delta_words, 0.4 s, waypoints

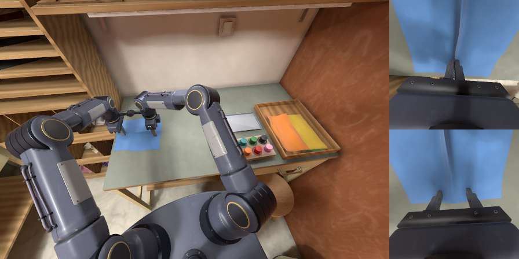R -227 661 495, 0 100 0, -11 0 99, 58. L -404 661 473, 0 100 1, 11 1 -99, 2. Base. Camera 674, 0 80 60, 100 0 0

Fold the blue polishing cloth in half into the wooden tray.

R down 3 tipaway 0 close 5 L down 2 tipaway 0 close 2
